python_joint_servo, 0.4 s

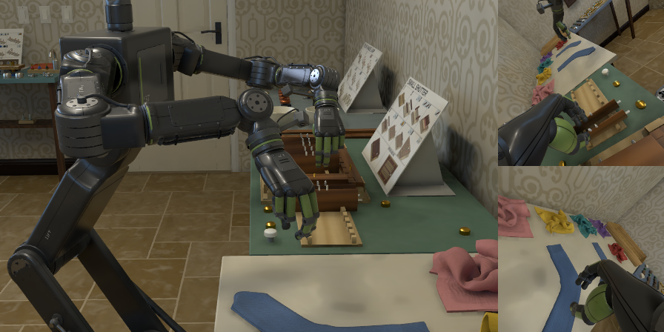R joints 75 64 -75 100 -133 83 -103, 537 -399 155, 0 0 -100, 77 -64 0, 32, tips 15 24 124, 24 70 125, 6 70 125, -10 40 67, -21 39 59. L joints 67 43 -68 92 93 -64 -34, 503 127 119, -1 0 -100, -26 97 0, 16, tips 15 -31 124, 24 -63 125, 6 -62 125, -10 -40 66, -22 -39 59. Torso joints 435. Base. Camera 737 -1396 588, -26 92 -30, 96 27 -2
right.servo_j([1.302, 1.110, -1.314, 1.741, -2.316, 1.442, -1.802])
right.gripper.move(0.032)
right.move_thumb(0.015, 0.024, 0.124)
right.move_index(0.024, 0.070, 0.125)
right.move_middle(0.006, 0.070, 0.125)
right.move_ring(-0.010, 0.040, 0.067)
right.move_little(-0.021, 0.039, 0.059)
left.servo_j([1.163, 0.755, -1.185, 1.603, 1.627, -1.124, -0.593])
left.gripper.move(0.016)
left.move_thumb(0.015, -0.031, 0.124)
left.move_index(0.024, -0.063, 0.125)
left.move_middle(0.006, -0.062, 0.125)
left.move_ring(-0.010, -0.040, 0.066)
left.move_little(-0.022, -0.039, 0.059)
torso.move(0.435)
base.move(0.000, 0.000, 0.000)

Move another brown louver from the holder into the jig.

right.servo_j([1.300, 1.111, -1.315, 1.744, -2.317, 1.441, -1.799])
left.servo_j([1.169, 0.618, -1.243, 1.510, 1.558, -1.072, -0.552])
left.move_thumb(0.015, -0.032, 0.124)
left.move_index(0.024, -0.062, 0.125)
left.move_little(-0.021, -0.039, 0.059)
